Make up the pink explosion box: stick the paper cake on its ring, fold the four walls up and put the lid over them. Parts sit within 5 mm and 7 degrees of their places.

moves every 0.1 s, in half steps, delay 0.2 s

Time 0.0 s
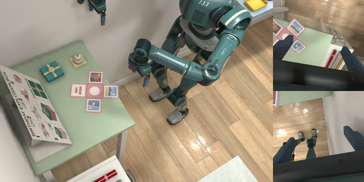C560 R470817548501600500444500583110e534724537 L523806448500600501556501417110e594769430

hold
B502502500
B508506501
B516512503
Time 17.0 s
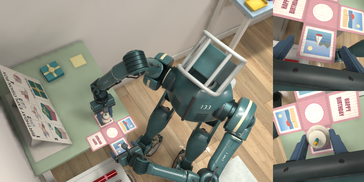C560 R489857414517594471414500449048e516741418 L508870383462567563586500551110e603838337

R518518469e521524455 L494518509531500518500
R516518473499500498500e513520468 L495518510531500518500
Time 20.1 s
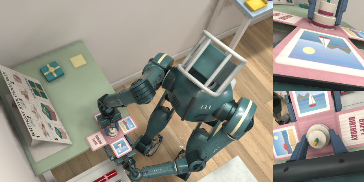C560 R496870403518594471414500448048e523755398 L499881398448500585585500552110e599860365

R500500500500500500512
hold
hold
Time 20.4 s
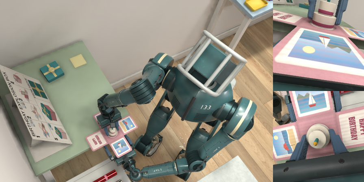C560 R496870403518594471415500448048e523755398 L499881398448500585585500552110e599860365

hold
R500502500
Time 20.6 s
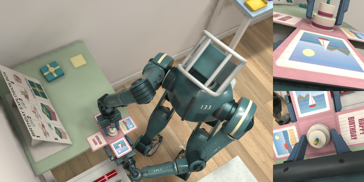C560 R496870403518594471415500448060e523755398 L499881398448500585585500552110e599860365

R500510500
R500516500 L500496500
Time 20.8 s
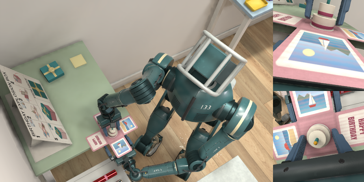C560 R496870403518594471414500448060e522755398 L499881398448500585585500552110e599860365

R500512500 L500478500
L500460500
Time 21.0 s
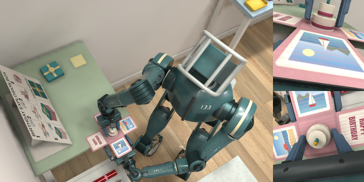C560 R496872403518594471415500448060e521756398 L499880398448500585585500552110e599860364

L499450498
L498450501
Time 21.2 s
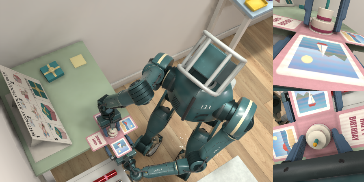C560 R496872403518594471414500448060e521757398 L499876398448500585585500552110e600861363

L492450510
L485448521
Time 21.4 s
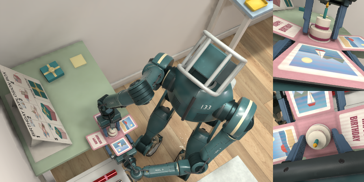C560 R496871403518594470415500448060e521756398 L499872398448501585585500552109e601860361

L479458533
L476470537
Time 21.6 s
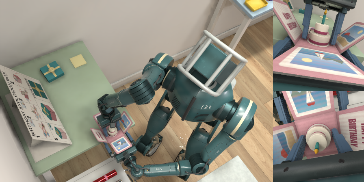C560 R496872403518594471414500448059e521756398 L497865401448500585585500552110e601860361

L477478539
L479482533
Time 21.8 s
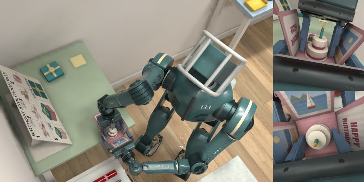C560 R496872403518594471414500448059e521757398 L495863404448500585585500552110e599859362

L482488528
L486494523
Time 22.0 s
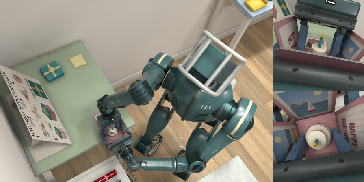C560 R496872403518594471414500448059e521757398 L492860408448500585585500552110e596858363

L491498515
L496500505
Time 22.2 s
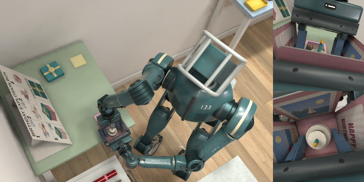C560 R496872403518594471414500448059e521757398 L491860410448500585585500552110e595858364

hold
hold
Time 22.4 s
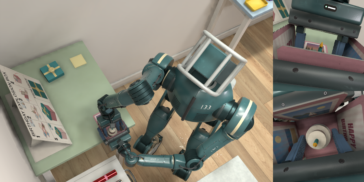C560 R496872403518594471414500448059e521757398 L491860411448500585585500552110e595857365

R501470502
R499434503
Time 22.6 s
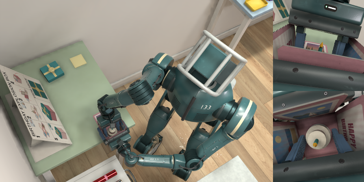C560 R496871403518594471415500448060e521757398 L491860411448500585585500552110e595857365

R493412512
R485406524
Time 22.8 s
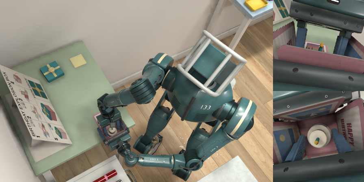C560 R496862404518594471415500448060e526752400 L491860411448500585585500552110e595857365

R470412538500500500500
R457422552501500502540 L500500500500500500494
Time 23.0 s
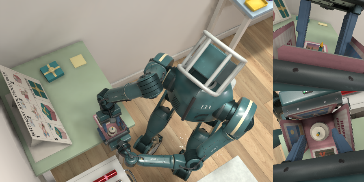C560 R495855406518594471414500448060e532747404 L491860411448500585585500552110e595857365

R442454564503498501540
R428484576504496502540
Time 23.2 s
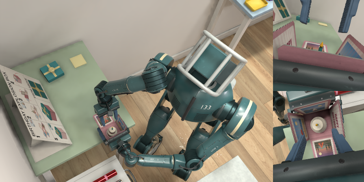C560 R490846411517594471414500448060e533743407 L491860411448500585585500552108e595857365

R420504578504496502540e410504534 L500502500500500500494
R418508579504498502532e409508540 L500500500
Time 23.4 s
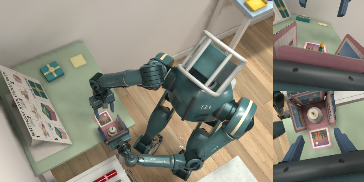C560 R481844421517595473415500447083e525743410 L491860411448500585585500552100e595857365

R419510581505498504500e414516539 L500500500500500500494
R418510579505498504500e420522538
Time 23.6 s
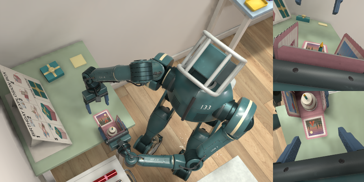C560 R474845428517595473416500446096e515743415 L491860411448500585585500552098e595858365

R419510577505498504500e424526540 L500500500500500500494
R420510578505496504500e427528545
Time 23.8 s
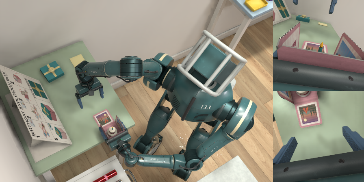C560 R463846439516596476416500445110e507745419 L491860411448500585585500552088e595858365

R420510578e431530547 L500500500500500500494
R419510577505498504500e434534552
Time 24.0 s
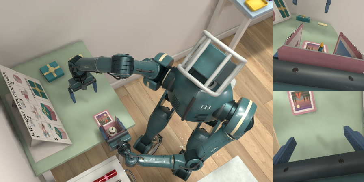C560 R455847447515596477417500444110e499748424 L491860411448500585585500552083e595858365

R420512578505498504500e438538552 L500500500500500500494
R421510577505498504500e442542554 L500500500
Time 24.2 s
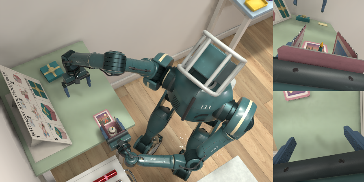C560 R446848456515597479418500443110e491752429 L491860411448500585585500552078e595857365

R419510577503498505500 L500500500500500500494
R419510577503498505500
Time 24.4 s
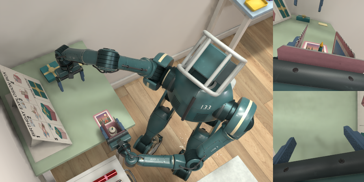C560 R440849462514597480418500443110e485757435 L491860410448500585585500552078e595857365

R420510578505498504500 L500500500500500500494
R420510576
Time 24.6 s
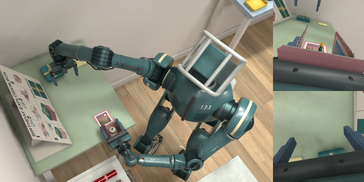C560 R431850471513597482419500442110e479762442 L491860410448500585585500552078e595857365

R420520576502498503500
R426532570503496505500
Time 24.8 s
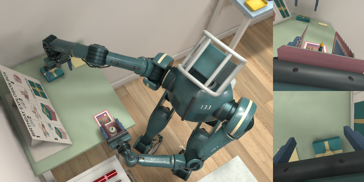C560 R422851479513598483419501441110e474769450 L491860410448500585585500552078e595857365

R444542553
R462542534502498503500
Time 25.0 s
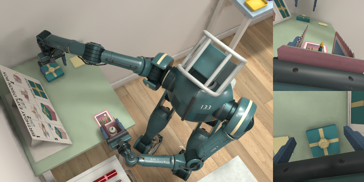C560 R413855489512598485420501440110e470779459 L491860411448500585585500552078e595857365

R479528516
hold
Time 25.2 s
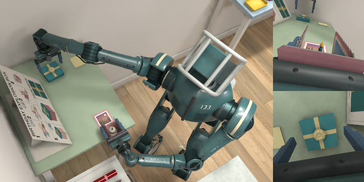C560 R409860492512598486421501439110e468787465 L491860410448500585585500552078e595857365

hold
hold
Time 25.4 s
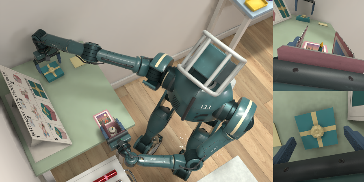C560 R409860492511598486420500439110e468788466 L491860410448500585585500552078e595857365

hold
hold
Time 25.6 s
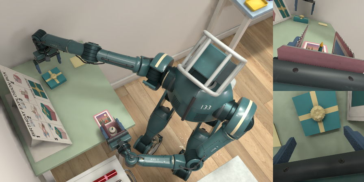C560 R409860492511598486420500439110e468788466 L491860410448500585585500552078e595857365

R518510469500498500500
R533522440500494500500
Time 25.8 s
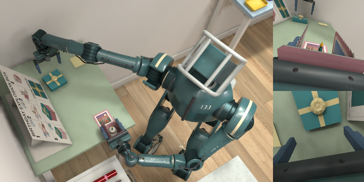C560 R409860492511598486420500439110e468788466 L491860410448500585585500552078e595857365

R530530440
R521538463500496500500e504488469 L500502500
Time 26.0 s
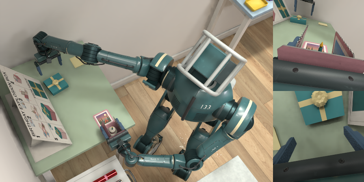C560 R412862486511598486422500438110e469783458 L491860411448500585585500552078e595857365

R511544483e501506490
R503540493e497518499
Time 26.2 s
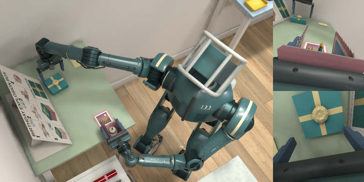C560 R415867481511598486423500437110e469782455 L491860410448500585585500552078e595857365

R502538496501500497484e495520503
hold
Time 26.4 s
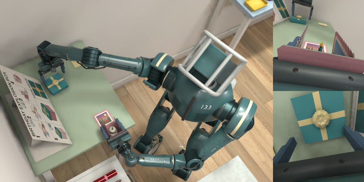C560 R415868481507599486423497436109e469782455 L491859411448500585585501552078e595858365

hold
hold
